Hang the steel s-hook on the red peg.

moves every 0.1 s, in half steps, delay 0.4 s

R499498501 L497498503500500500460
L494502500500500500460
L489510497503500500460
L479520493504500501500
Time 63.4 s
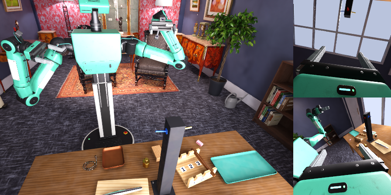C531 R383565457598522499492529405110e309642473 L522530458503522403600499502110e569591541

L467530490504498501500
R497500503 L457542486507498501500
L448554482511498503500
L438564475514496503500
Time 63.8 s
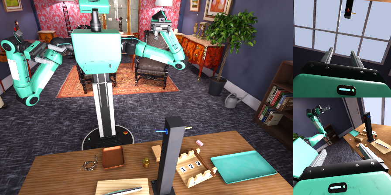C531 R383565457598522499492529405110e309642473 L521531458503523403600499502060e568591541

L429572472514496503500
L425576471514496503500
L423578472516496504500
L423578472516496504500
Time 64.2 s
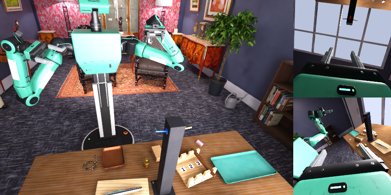C531 R383565457598522499492529405110e309642473 L512541454504529405600500504060e567593535

L423578472516498504500e464512439
L425578471516498504500e471496449
L426578472516496504500e474484452
L426578472516496504500e469480449
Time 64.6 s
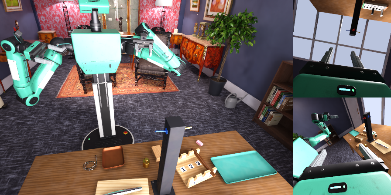C531 R383565457598522499492529405110e309642473 L496558447506540408600502508060e560596521

L426578472514496503500e473470451
L428580471514496503500e469472449
L429582472516496504500e462478448
L429584472517496503500e457492447
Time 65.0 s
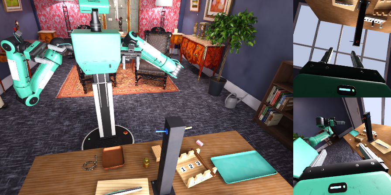C531 R383565457598522499492529405110e309642473 L481574441507550414599504511060e553597509

L433584474517496503500e454494449
L436586473516496504500e452508455
L439586473516496504500e452508458
L442590473514496503500e449512461
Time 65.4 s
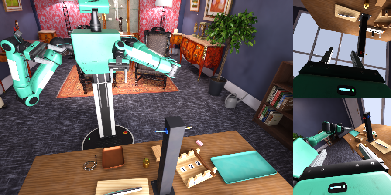C531 R383565457598522499492529405110e309642473 L466592434509559420599504515060e546592498

L445590473514496503500e449524466
L448594473516496504500e448540473
L452596475516494504500e446546478
L455598475514494503500
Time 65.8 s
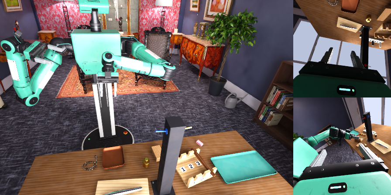C531 R383565457598522499492529405110e309642473 L452610428511568428598504519060e536592488

L460598475514496503500
L465600476514496503500
L470604476514494503500
L474604478514494503500
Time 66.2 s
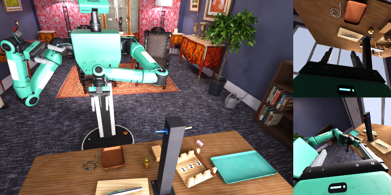C531 R383565457598522499492529405110e309642473 L441630421512576436597504523060e525599482

L480602477514496503500
L486598480513496504500
L491592483511496503500
L496582487510496501500
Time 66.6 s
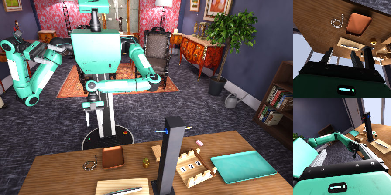C531 R383565457598522499492529405110e309642473 L434652416514582445596502527060e514609480

L497568489510496501500
L501558490507496501500
L503546491504498501500
L504534496504500501500
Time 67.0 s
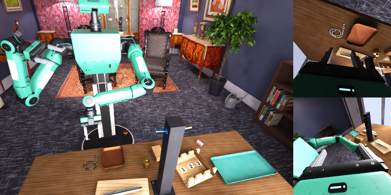C531 R383565457598522499492529405110e309642473 L431673411514588454595501531060e505617481

L504522499501500501500
L501512499
L501504501
hold
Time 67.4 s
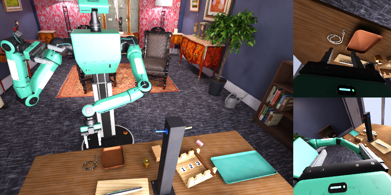C531 R383565457598522499492529405110e309642473 L431684409515590459594500533060e500622481

hold
hold
hold
hold
L501496504
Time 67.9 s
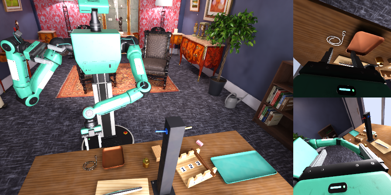C531 R383565457598522499492529405110e309642473 L431687408514590459594500533060e499623482

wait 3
L501504501500500500463
L501512501
L501526501
L500536500
L501544499
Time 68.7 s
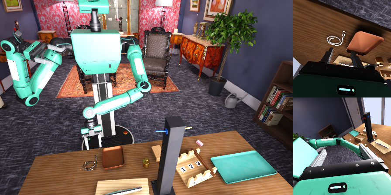C531 R383565457598522499492529405110e309642473 L431687408514590459594500533060e500623482

L501544499
L503542500
L501536501500502500500
L501528501
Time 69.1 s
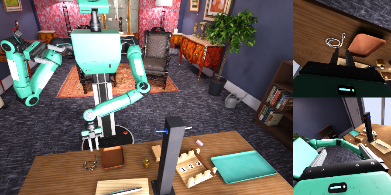C531 R383565457598522499492529405110e309642473 L431692408514590459594500533023e498625483

L501520501
L500514503
L500510503
hold
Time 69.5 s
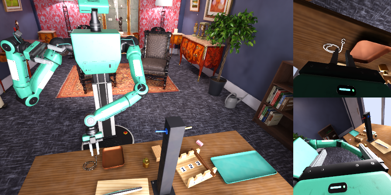C531 R383565457598522499492529405110e309642473 L431701407514590459595500532023e495628484

hold
hold
L503500503
L503504503
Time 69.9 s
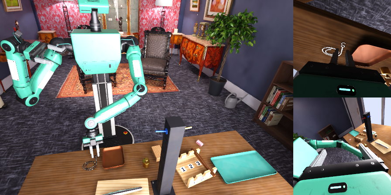C531 R383565457598522499492529405110e309642473 L431705407514590459595500532023e494630485

L501508501497500500500
L501508501
L501506501
L501504501
L500504503
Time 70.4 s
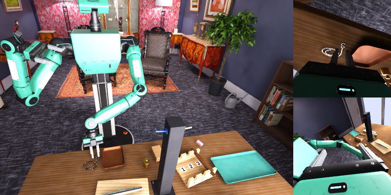C531 R383565457598522499492529405110e309642473 L431706407514590459595500532023e494630485

L500504503
L500504503
L501504504
L501504504e494496494
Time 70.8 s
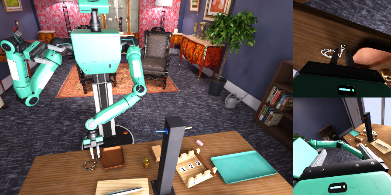C531 R383565457598522499492529405110e309642473 L431707407514590458595500532023e493631485

L501498501e497500500
hold
hold
hold
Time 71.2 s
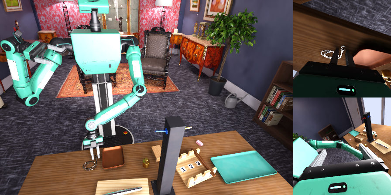C531 R383565457598522499492529405110e309642473 L431709407514590458595500532023e493631486

hold
hold
L501498504500500500477
hold
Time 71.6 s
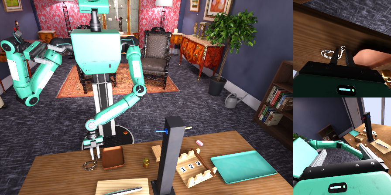C531 R383565457598522499492529405110e309642473 L431709407514590458595500532023e493631486

hold
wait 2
L501494501
L501488501
L501478501
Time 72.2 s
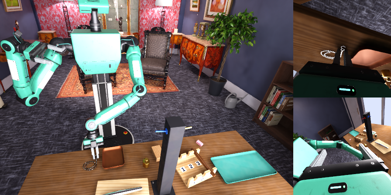C531 R383565457598522499492529405110e309642473 L431709407514590458595500532011e493631486

L500468503
L501458501
L501454501
L501460501
L500470503
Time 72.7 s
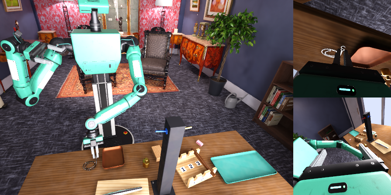C531 R383565457598522499492529405110e309642473 L431706407514590458595500532011e493631485

L500480503
hold
hold
L501496501
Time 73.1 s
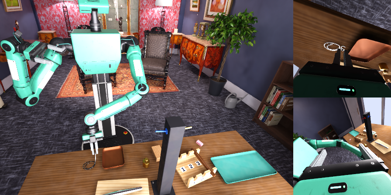C531 R383565457598522499492529405110e309642473 L431698407514590458595500532011e496628484

L501488501
L503478503
L503468503500506497500
L504460501500514492500
L503448500500522489500
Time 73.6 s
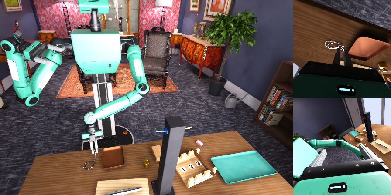C531 R383565457598522499492529405110e309642473 L431696407514590458595500532011e497627484

L503438500499528487500
L503430503498532484500
L504424501497534483500
L503422500498534482500
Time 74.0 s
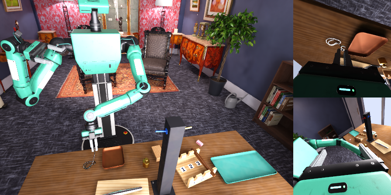C531 R383565457598522499492529405110e309642473 L431690407514589458596498528011e499624482

L504420501498534482500
L504420501498534482500
L504422501497534480500
L504422501498534479500e517434483
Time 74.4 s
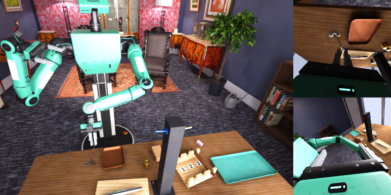C531 R383565457598522499492529405110e309642473 L432677407514587453599487506011e504616479

L503420503498534479500
L504420501498534479500
L506422503498534479500
L506422503498532479500
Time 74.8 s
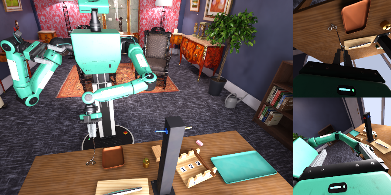C531 R383565457598522499492529405110e309642473 L432660407514584448595474482011e508604475

L503422503497532477500
L506422503497532477500
L509422503498532476500
L511422503498532476500
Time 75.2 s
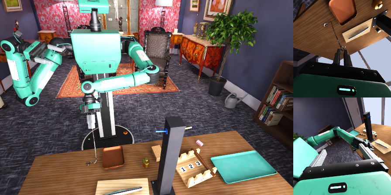C531 R383565457598522499492529405110e309642473 L433644407513582444582459460011e511591473

L518424501498530476500
L524426501498530476500
L531428500497530475500
L540432500497530475500
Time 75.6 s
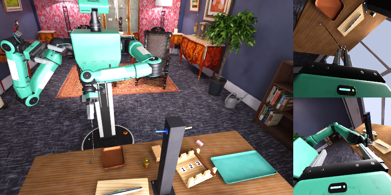C531 R383565457598522499492529405110e309642473 L434629407513578439563446444011e514578472

L548438500497530475500
L555446498497530475500
L561454498497530475500
L568462497497528472500e545460539
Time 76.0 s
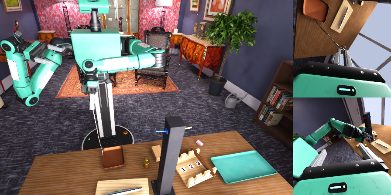C531 R383565457598522499492529405110e309642473 L438613407512575435538436434011e518565474

L574470497497528472500
L574478497497528472500
L576484497497528472500
L581492495497526472500
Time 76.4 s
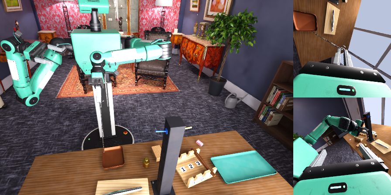C531 R383565457598522499492529405110e309642473 L449602406511571430511430430011e528555480

L581496495497526472500
L579502497497526472500
L578504495497526472500
L579504494497526469500e534494545
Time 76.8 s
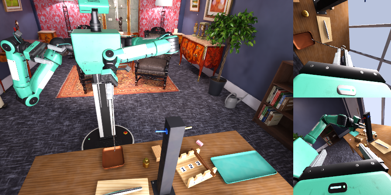C531 R383565457598522499492529405110e309642473 L464598404511567426482429432011e538550490

L579504494497524469500e534496545
L579504494497524469500e530496544
L578508492497524469500
L576508491496524470500
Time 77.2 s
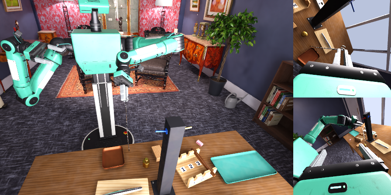C531 R383565457598522499492529405110e309642473 L480598403510563423455434440011e548549500

L572508490496522470500
L569508487496520470500
L564510487497518472500
L555510487498516476500
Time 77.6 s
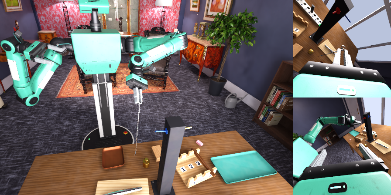C531 R383565457598522499492529405110e309642473 L497599400510558419431445452011e555548510

L548510486497514477500e503498506
L542510483497514480500
L535512484497512483500
L530512484498510484500
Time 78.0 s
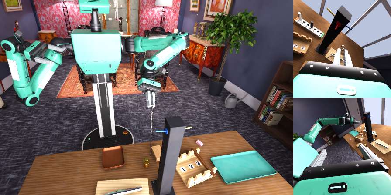C531 R383565457598522499492529405110e309642473 L511602397509554416415460465011e559550516

L523510486497508486500
L515510484499506490500
L513510487499504493500
L507508490
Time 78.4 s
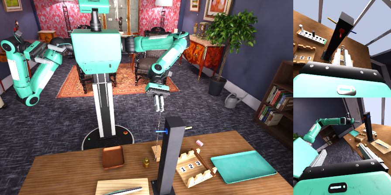C531 R383565457598522499492529405110e309642473 L520604393508551414407473475011e560550518

L504506493
L501502496
hold
hold
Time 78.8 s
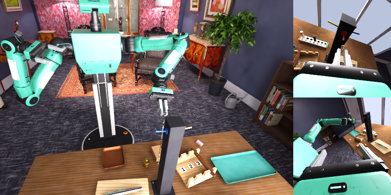C531 R383565457598522499492529405110e309642473 L524607390508550414404480479011e559551516

hold
hold
hold
hold
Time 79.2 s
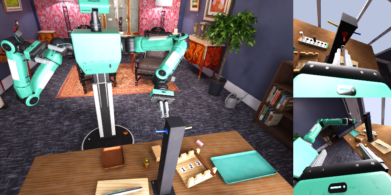C531 R383565457598522499492529405110e309642473 L525608388508549413404480480011e559552515

L497498503
hold
hold
hold
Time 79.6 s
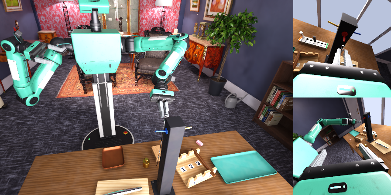C531 R383565457598522499492529405110e309642473 L525608388508549413404480480011e559552515

L500498503
hold
hold
hold
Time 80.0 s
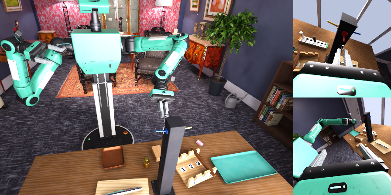C531 R383565457598522499492529405110e309642473 L525608388508549413404480480011e559552515

hold
hold
hold
hold
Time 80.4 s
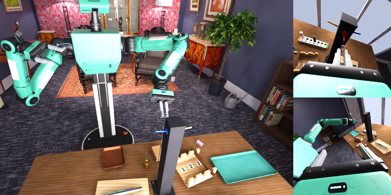C531 R383565457598522499492529405110e309642473 L525608388508549413404480480011e559552515

hold
hold
L499496501
L499496499
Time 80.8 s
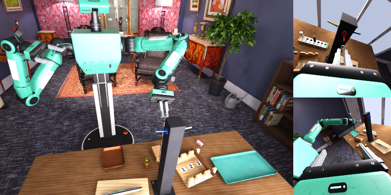C531 R383565457598522499492529405110e309642473 L525608388508549413404480480011e559552515

L500494497
L500494494
L501496493
L501498493
L501500493
L501498493
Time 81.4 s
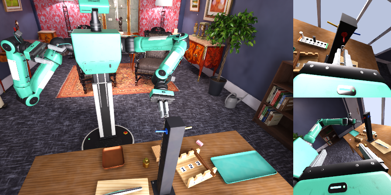C531 R383565457598522499492529405110e309642473 L525608387508549413404480479011e559552515

L501498493
L501498493
L501500493
L501500490
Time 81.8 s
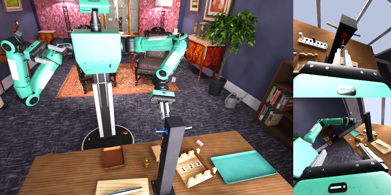C531 R383565457598522499492529405110e309642473 L525608385508549413404480480011e558551513

L501498490
L501498493
L501498493
L501498493
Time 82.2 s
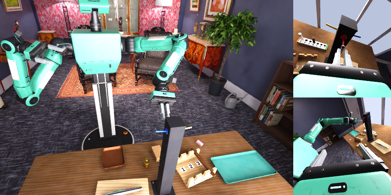C531 R383565457598522499492529405110e309642473 L525608383508549413404480480011e557551512

L501498493
L501500493
L501500493
L503498491
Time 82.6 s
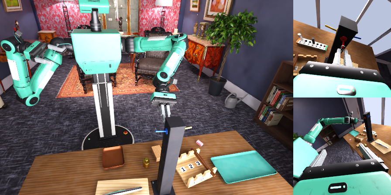C531 R383565457598522499492529405110e309642473 L526608381508549413404480480011e556552510

L503498491
L501498493
L500498494
L501500496
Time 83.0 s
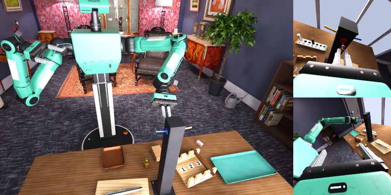C531 R383565457598522499492529405110e309642473 L526608379508549413404480480011e555552509

hold
L499500501
hold
hold
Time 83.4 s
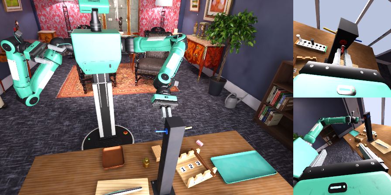C531 R383565457598522499492529405110e309642473 L527608377508549413404480480011e554552507

L500498503
hold
hold
hold
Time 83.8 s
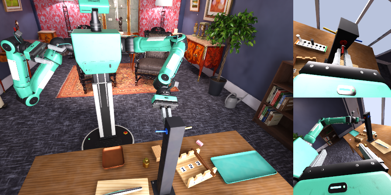C531 R383565457598522499492529405110e309642473 L527609376508549413404480480011e554552507

hold
hold
hold
hold
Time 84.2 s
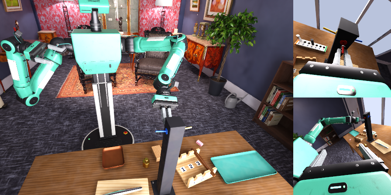C531 R383565457598522499492529405110e309642473 L527609376508549413404480480011e554552507

hold
hold
hold
hold
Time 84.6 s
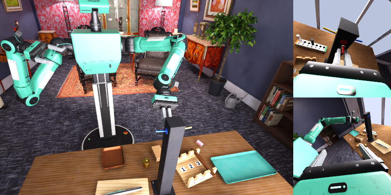C531 R383565457598522499492529405110e309642473 L527609376508549413404480480011e554552507

hold
hold
hold
hold
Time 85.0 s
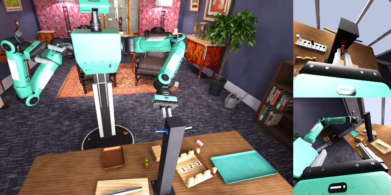C531 R383565457598522499492529405110e309642473 L527609376508549413404480480011e554552507

hold
hold
hold
L500498503500500500520
